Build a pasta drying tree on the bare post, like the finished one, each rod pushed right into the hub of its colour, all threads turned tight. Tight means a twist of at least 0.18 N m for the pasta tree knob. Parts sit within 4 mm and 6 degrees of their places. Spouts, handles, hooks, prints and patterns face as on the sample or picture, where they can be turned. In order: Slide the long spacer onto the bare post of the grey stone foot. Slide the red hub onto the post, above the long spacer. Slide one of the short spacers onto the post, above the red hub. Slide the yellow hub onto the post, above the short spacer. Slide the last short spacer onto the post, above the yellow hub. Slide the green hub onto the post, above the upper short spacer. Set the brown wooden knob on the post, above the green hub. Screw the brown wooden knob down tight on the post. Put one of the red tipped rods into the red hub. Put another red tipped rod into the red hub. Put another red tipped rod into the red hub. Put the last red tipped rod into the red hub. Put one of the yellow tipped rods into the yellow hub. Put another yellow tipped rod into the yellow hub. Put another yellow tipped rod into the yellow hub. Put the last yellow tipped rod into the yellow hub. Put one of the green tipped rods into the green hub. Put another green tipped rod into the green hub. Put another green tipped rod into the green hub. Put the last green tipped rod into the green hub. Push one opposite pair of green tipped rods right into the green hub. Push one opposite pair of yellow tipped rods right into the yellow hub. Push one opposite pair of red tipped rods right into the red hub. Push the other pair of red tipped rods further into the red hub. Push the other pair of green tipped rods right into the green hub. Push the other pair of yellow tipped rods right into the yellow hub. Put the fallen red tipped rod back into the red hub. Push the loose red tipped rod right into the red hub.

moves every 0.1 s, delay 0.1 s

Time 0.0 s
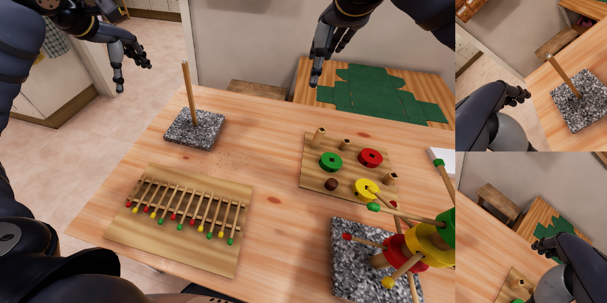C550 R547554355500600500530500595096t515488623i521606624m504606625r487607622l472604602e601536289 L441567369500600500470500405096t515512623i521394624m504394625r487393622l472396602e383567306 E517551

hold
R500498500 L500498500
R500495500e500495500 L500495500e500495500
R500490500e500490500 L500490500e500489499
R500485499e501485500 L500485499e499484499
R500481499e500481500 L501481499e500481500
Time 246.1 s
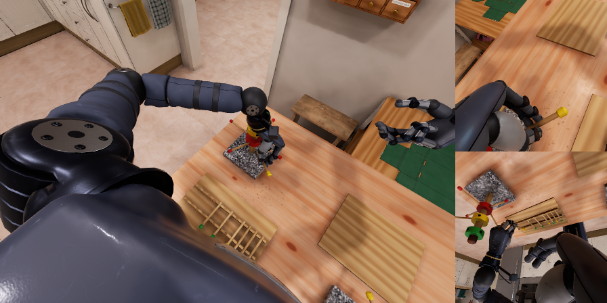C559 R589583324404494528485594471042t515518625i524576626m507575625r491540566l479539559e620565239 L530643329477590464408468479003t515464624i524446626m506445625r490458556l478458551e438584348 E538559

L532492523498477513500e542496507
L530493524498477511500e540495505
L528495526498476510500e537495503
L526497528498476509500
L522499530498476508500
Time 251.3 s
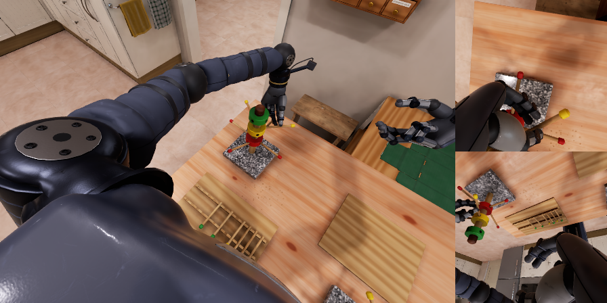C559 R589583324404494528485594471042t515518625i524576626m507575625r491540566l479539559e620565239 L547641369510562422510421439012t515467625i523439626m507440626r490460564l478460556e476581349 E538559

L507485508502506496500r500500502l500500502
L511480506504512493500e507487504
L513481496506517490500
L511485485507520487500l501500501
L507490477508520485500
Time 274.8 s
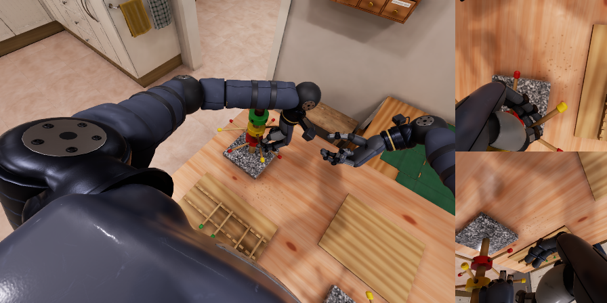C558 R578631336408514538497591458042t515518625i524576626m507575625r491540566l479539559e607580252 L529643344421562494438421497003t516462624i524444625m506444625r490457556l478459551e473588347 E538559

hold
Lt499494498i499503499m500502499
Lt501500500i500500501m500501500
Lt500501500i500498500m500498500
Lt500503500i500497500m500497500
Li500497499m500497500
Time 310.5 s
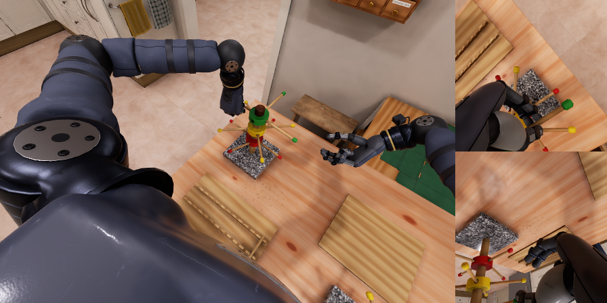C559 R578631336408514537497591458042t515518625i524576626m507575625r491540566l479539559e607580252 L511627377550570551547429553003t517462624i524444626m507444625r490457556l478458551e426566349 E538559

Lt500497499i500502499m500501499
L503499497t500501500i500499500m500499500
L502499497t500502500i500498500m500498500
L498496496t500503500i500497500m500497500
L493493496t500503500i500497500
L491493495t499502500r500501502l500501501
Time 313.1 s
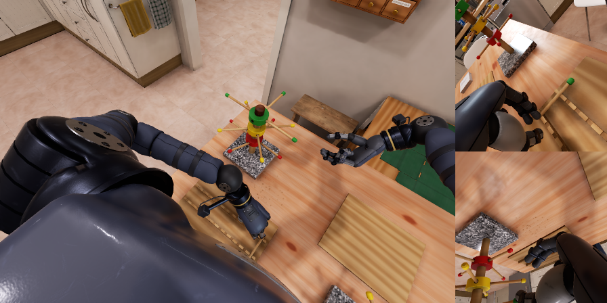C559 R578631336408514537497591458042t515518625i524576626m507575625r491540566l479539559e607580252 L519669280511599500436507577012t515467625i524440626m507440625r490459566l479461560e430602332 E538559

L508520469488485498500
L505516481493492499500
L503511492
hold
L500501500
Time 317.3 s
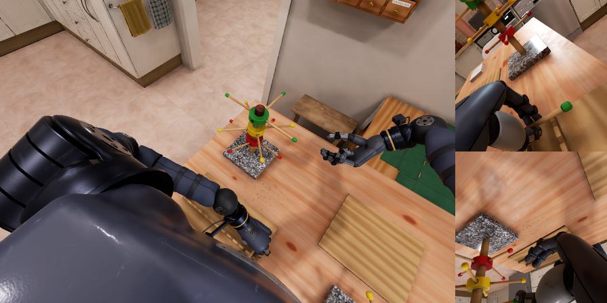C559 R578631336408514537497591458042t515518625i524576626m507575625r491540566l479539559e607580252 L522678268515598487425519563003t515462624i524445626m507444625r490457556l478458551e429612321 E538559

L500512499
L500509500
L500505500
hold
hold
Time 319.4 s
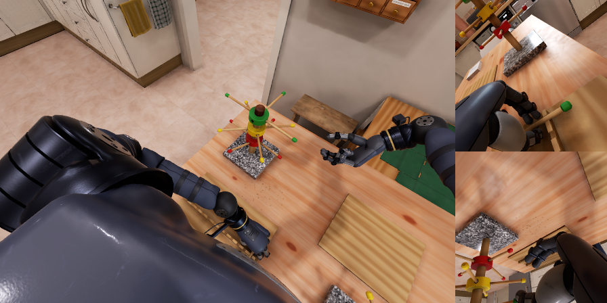C559 R578631336408514537497591458042t515518625i524576626m507575625r491540566l479539559e607580252 L522684268515598487425520563012t515467625i524439626m507439625r490460564l479461558e430613320 E538559

L500487500r500500502
L500487500
L500490500
hold
hold
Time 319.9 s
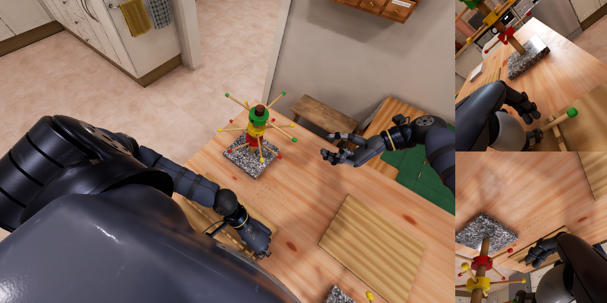C559 R578631336408514537497591458042t515518625i524576626m507575625r491540566l479539559e607580252 L522678268515598487425520563012t515467625i524439626m507439625r490460566l479461559e429612321 E538559

hold
L499495499
L499491499501499500500
L500497500
L500505501
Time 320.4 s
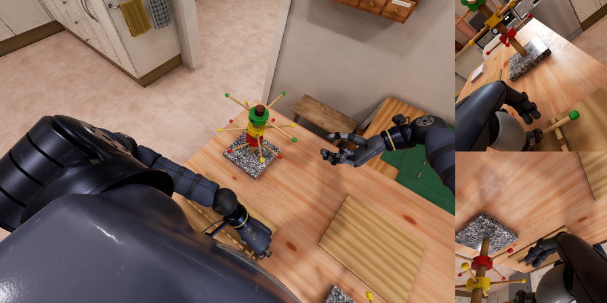C559 R578631336408514537497591458042t515518625i524576626m507575625r491540566l479539559e607580252 L521676268515598488424519562012t515467625i524439626m507439625r490460566l479461559e428611321 E538559

L500505501
hold
L500501500
hold
hold
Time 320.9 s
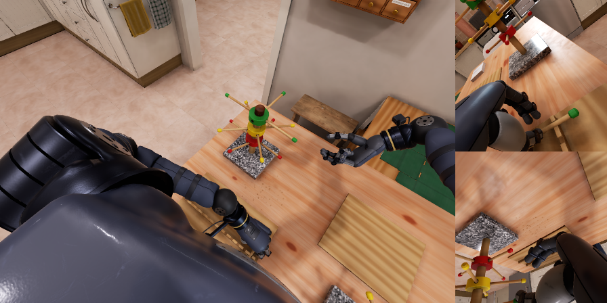C559 R578631336408514537497591458042t515518625i524576626m507575625r491540566l479539559e607580252 L522677268515598488424519562012t515467625i524439626m507439625r490460566l479461559e428612320 E538559

L500502499
L501505499500501500500
L501507500500502500500
L501509500499502500500
L500510500
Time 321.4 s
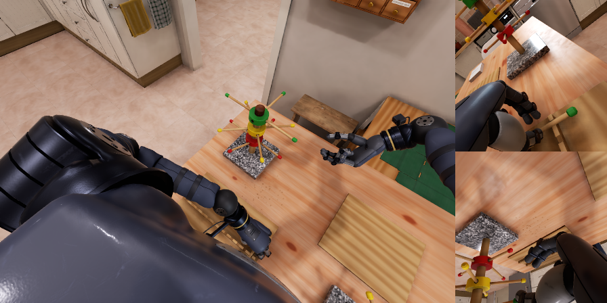C559 R578631336408514537497591458042t515518625i524576626m507575625r491540566l479539559e607580252 L522679268514598488425519563012t515467625i524439626m507439625r490460566l479461559e429612321 E538559

L500509500500501500500
L499507499
L500504499
L500502500
hold
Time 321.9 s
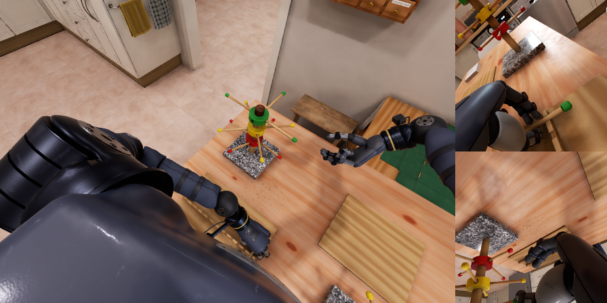C559 R578631336408514537497591458042t515518625i524576626m507575625r491540566l479539559e607580252 L522683268514598487426519564012t515467625i524439626m507439625r490460566l479461559e431613321 E538559

hold
L500499501t500495500i500505500m500504500
Lt500494500i500506500m500505500
Li500507500m500505500
Lt500499500m500505500
Lt500495498i499503498m499502499
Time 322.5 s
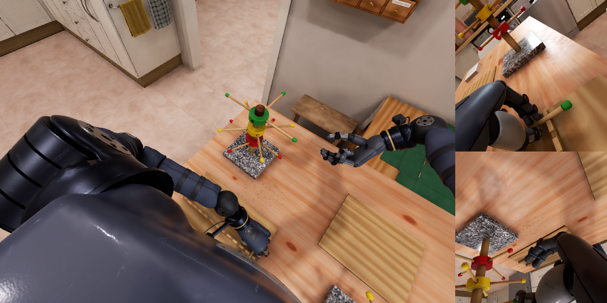C559 R578631336408514537497591458042t515518625i524576626m507575625r491540566l479539559e607580252 L522683268514598487426519564005t515463625i524443626m507443626r490460566l479461559e431613321 E538559

Lt501490497i499505498m499503498r500500498l500499498
Lt501486495i499505497m499503497r500500497l501500497
Ll501499497
L500497500i498507498m500505498r500500497l501499498
L500494500r500500497l501500498
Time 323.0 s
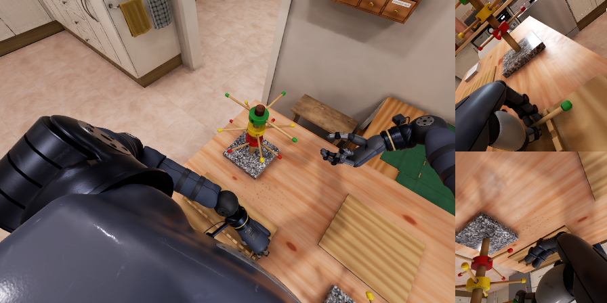C559 R578631336408514537497591458042t515518625i524576626m507575625r491540566l479539559e607580252 L522683268514598487426519564003t515462624i524444626m506444625r490460564l479461557e431612321 E538559

L500490500l500500498
L500488500i499507497r500500497l500500498
L500487500
L500488500r500499497l500499498
L500491500
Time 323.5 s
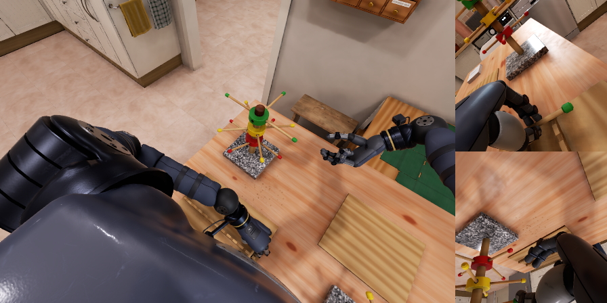C559 R578631336408514537497591458042t515518625i524576626m507575625r491540566l479539559e607580252 L522678268514598487426519564003t514462624i524445626m507443626r490460559l479460554e430611322 E538559

L500495499
L500498499m499506497r500499498l500499498
L500499500
hold
Lt502488496r499498499
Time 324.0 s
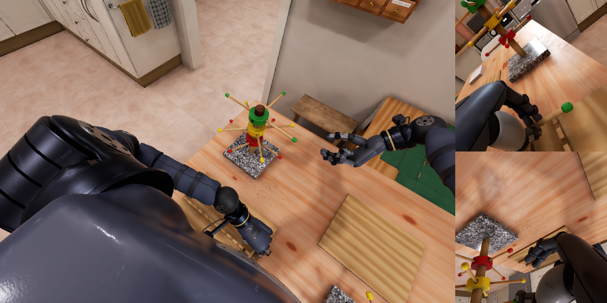C559 R578631336408514537497591458042t515518625i524576626m507575625r491540566l479539559e607580252 L522675268514598487426519564003t514462624i524445626m506443625r490458556l478458551e429611322 E538559

hold
L500503500
L500506500
L500509499
L500511500
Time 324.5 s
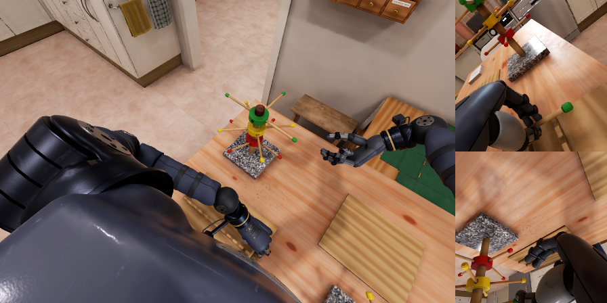C559 R578631336408514537497591458042t515518625i524576626m507575625r491540566l479539559e607580252 L522677268514598487426519564003t514462624i524445626m506444625r490457556l478458551e429611322 E538559

L500512500
L500512500
L500509499
L500505500
hold
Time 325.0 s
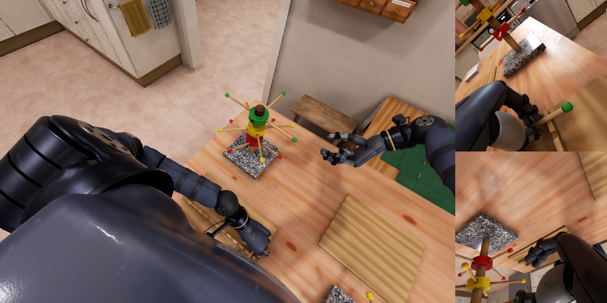C559 R578631336408514537497591458042t515518625i524576626m507575625r491540566l479539559e607580252 L522683268514598487426519564003t515462624i524445626m506444625r490457556l478458551e431612322 E538559

hold
hold
Lt501494499i499504499m500503499
Lt499500500i500501500m500501500
Lt500501500i500499500m500498500
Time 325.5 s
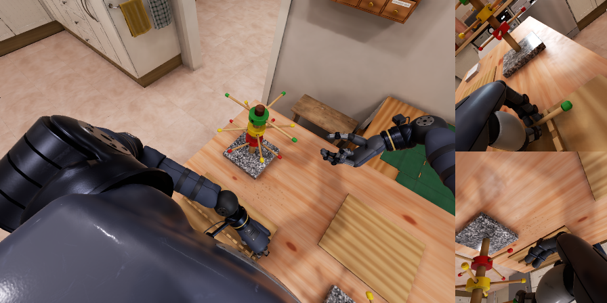C559 R578631336408514537497591458042t515518625i524576626m507575625r491540566l479539559e607580252 L522683268514598487426519564004t515463625i524444626m506444625r490457556l478458551e431612322 E538559

Lt500502500i500497500m500497500
Lt500503500i500497500m500496500
Lm500498500
Li500498500r500502504l500501503
hold
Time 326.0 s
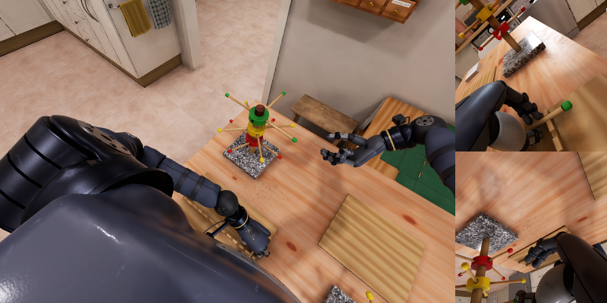C559 R578631336408514537497591458042t515518625i524576626m507575625r491540566l479539559e607580252 L522683268514598487426519564011t514466625i524440626m506440625r490457556l478458551e431612322 E538559

Lr500502507l501502506
Lr500500504l500501504
Lr500500504l500500503
Ll500500502
Lr500500502
Lr500500502
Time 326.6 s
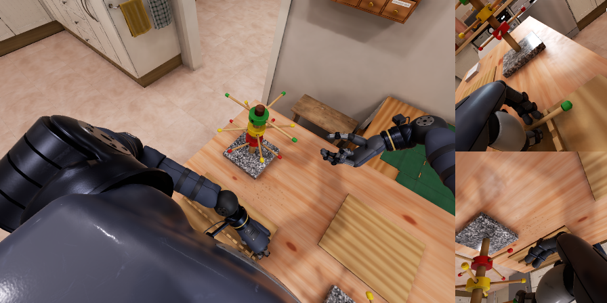C559 R578631336408514537497591458042t515518625i524576626m507575625r491540566l479539559e607580252 L522683268514598487426519564012t515467625i524439626m506440625r490459564l478460558e431612322 E538559

Ll501500501
L500497500r500501501
L500490500
L500486500l500501501
L500486499
L500491499
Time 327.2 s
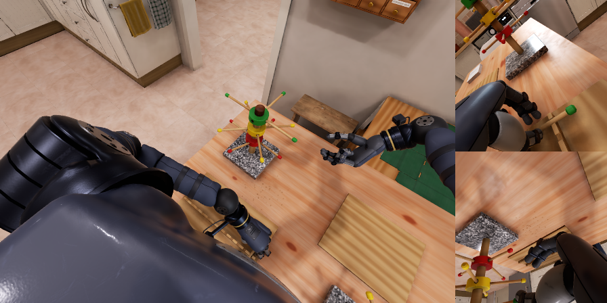C559 R578631336408514537497591458042t515518625i524576626m507575625r491540566l479539559e607580252 L522679268514598487426519564012t515467625i524439626m506440625r490460566l479461559e430612322 E538559

L500496500
hold
hold
L499498499
L499496498
L500500499
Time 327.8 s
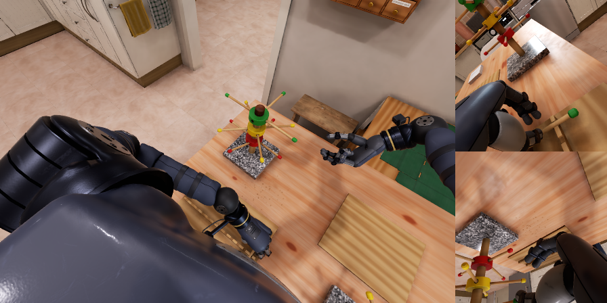C559 R578631336408514537497591458042t515518625i524576626m507575625r491540566l479539559e607580252 L522677268514598487426519564012t515467625i524439626m506440625r490460566l478461560e429611322 E538559

L501505500
L501505500
hold
hold
hold
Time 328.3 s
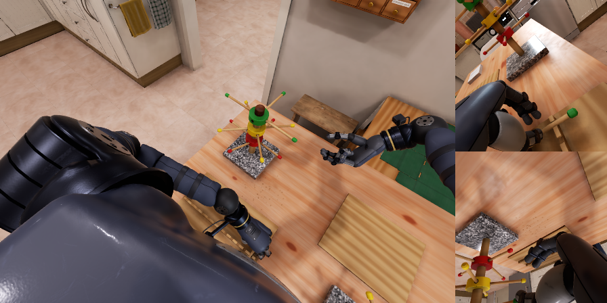C559 R578631336408514537497591458042t515518625i524576626m507575625r491540566l479539559e607580252 L522678268514598487426519564012t515467625i524439626m506440625r490460566l478461560e430611322 E538559

L500502500
L500504500
L500507501
L500509501
L500509500
L500509500
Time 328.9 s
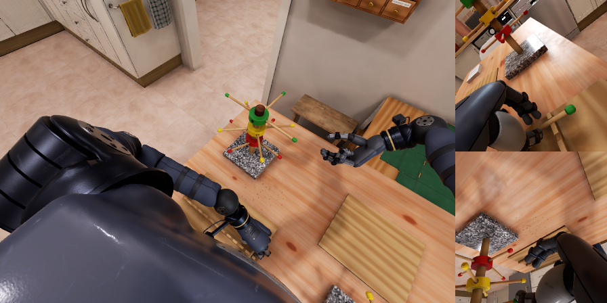C559 R578631336408514537497591458042t515518625i524576626m507575625r491540566l479539559e607580252 L522681268514598487426519564012t515467625i524439626m506440625r490460566l478461560e430612322 E538559

L500507500
L500504500
hold
hold
L500500500500501500500t500494500i499506500m500504500
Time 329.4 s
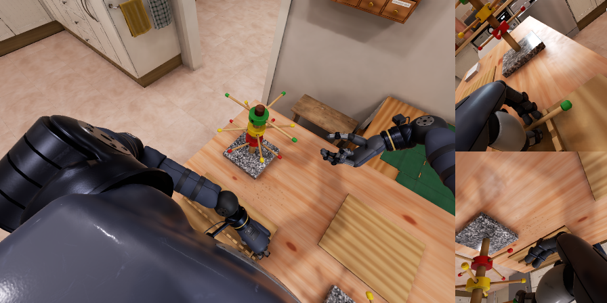C559 R578631336408514537497591458042t515518625i524576626m507575625r491540566l479539559e607580252 L522684268514598487426519564012t515467625i524439626m506440625r490460566l478461560e431613322 E538559

L501501500i499507500m500505500
Lt500493499i500508499m500505500
Lt500498499i500503499
Lt501493498i499504499m500502499
Lt501488496i498506498m500503498r500499498l501499498
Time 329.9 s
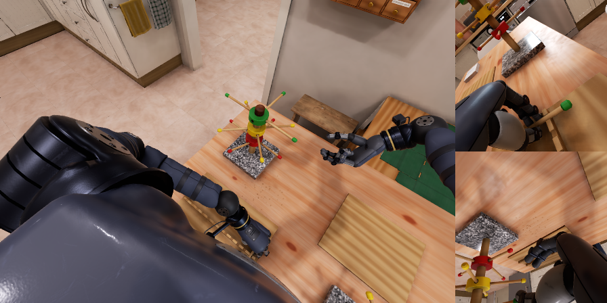C559 R578631336408514537497591458042t515518625i524576626m507575625r491540566l479539559e607580252 L522684268514598487426519565004t515464625i525444626m506444626r490460566l478461560e432612322 E538559

Lt502486495i498507497m500504497r500500497
Lr500500497l501499497
L500497499t501488496r500500497
L500494499r500500497l500500498
L499490500m499505498r500500497l500500498
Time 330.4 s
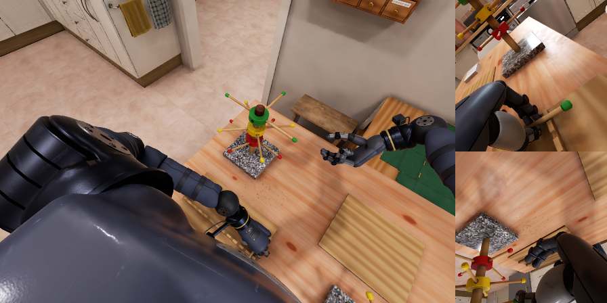C559 R578631336408514537497591458042t515518625i524576626m507575625r491540566l479539559e607580252 L522683268514598487426519565003t514462624i524445626m506443625r490460562l479460556e432612322 E538559

L500488501
L500488501r500499497l500499498
L500488500
L500491499r500499497l500499498
L500495499
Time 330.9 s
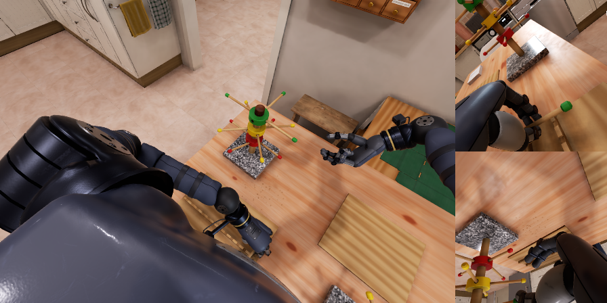C559 R578631336408514537497591458042t515518625i524576626m507575625r491540566l479539559e607580252 L522678268514598487426519565003t514462624i524445626m506443625r490459559l478459554e430611323 E538559

L500497500r500499498l500499498
hold
hold
hold
L499491507
L497481515501500500500
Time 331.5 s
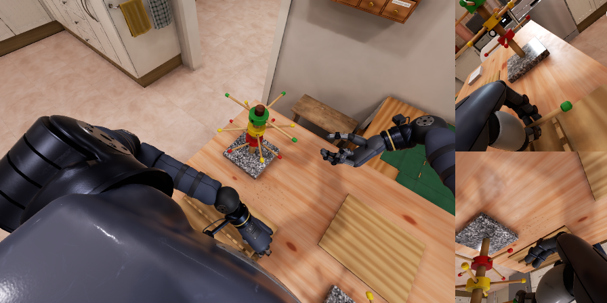C559 R578631336408514537497591458042t515518625i524576626m507575625r491540566l479539559e607580252 L522676268514598487427519565003t514462624i524445626m506443625r490458556l478458551e430611323 E538559

L494474528501500501500
L491472540501500502500
L490472546501499503500
L490473547502498503500
L490473546502498503500
